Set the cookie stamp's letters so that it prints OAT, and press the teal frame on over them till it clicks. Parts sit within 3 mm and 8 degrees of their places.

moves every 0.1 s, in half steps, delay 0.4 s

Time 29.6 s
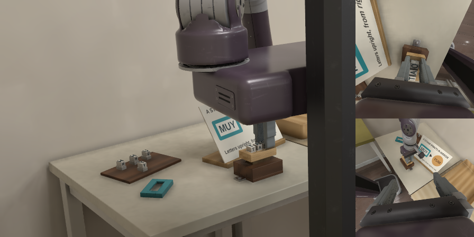C516 R600567619428569510491476597094e628463594 L545623620501600501553500415027e532509584

L402488473500472502540
L388496470500470500511
L383500466498470501500
L383506466498470501500
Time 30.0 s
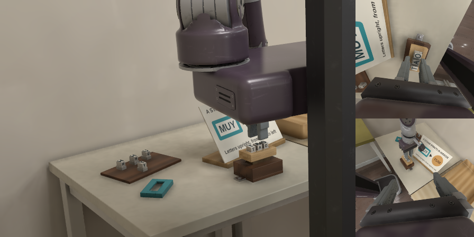C516 R600567619428568510491476597094e628463594 L533617616501600501564500423067e526501582

L385514467500470502500
L383526464500470502500
L382538468500470502500
L384544469500470502500
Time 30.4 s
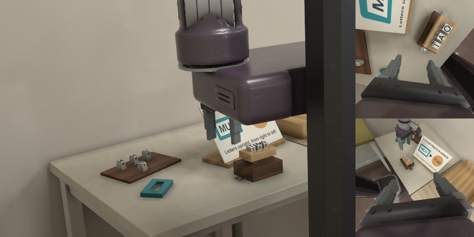C516 R600567619428569510491476597094e628463594 L511618611501600500578499437067e511498581

L390544468500470502500
L412538474500474502500
L437528480499478504500
L464516489501486504500
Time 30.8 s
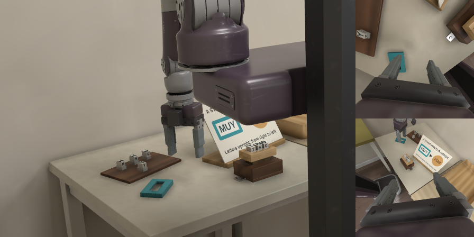C516 R600567619428569510491476597094e628463594 L484626603501600500591499458067e493504580

hold
hold
hold
L499500498500500500500
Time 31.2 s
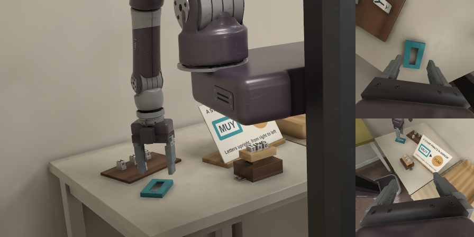C516 R600567619428569510491476597094e628463594 L472632600500600500596500471067e482509578

hold
hold
hold
L500502498
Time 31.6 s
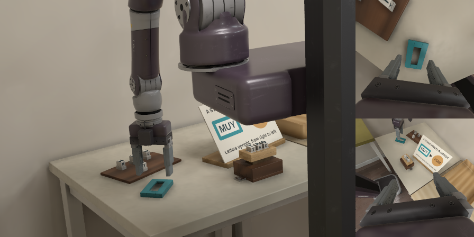C516 R600567619428569510491476597094e628463594 L472632600500600500596500471067e482510578

L502508499
L503518497
L503526497500502500500
L501532496
L500532498
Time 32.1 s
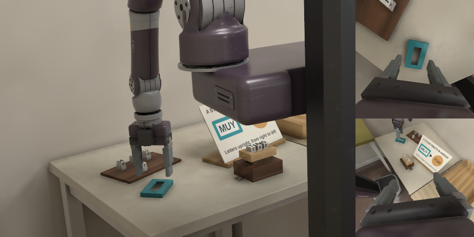C516 R600567619428569510491476597094e628463594 L472633600500600500596500471067e482511579

L499528498
L499520498
L500510498
hold
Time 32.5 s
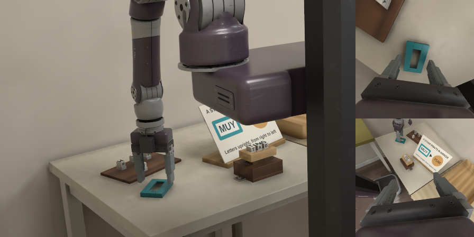C516 R600567619428569510491476597094e628463594 L473639600500600499595500470067e482517580

hold
hold
L499498498500500500460
L499498498500500500460
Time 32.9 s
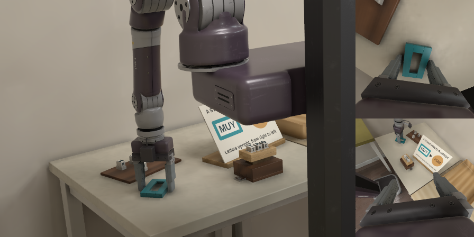C516 R600567619428569510491476597094e628463594 L473642600500600500596500470067e482520580

L499498498500500500460
L499498498500500498490
L500498498500500498490
L500500498500500500490
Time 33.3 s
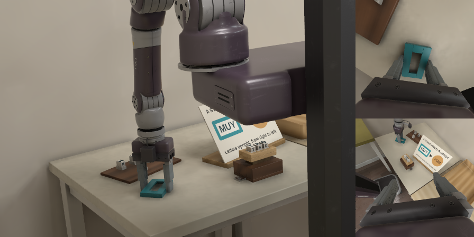C516 R600567619428569510491476597094e628463594 L473642600500600500596500470056e482520580

hold
hold
hold
hold
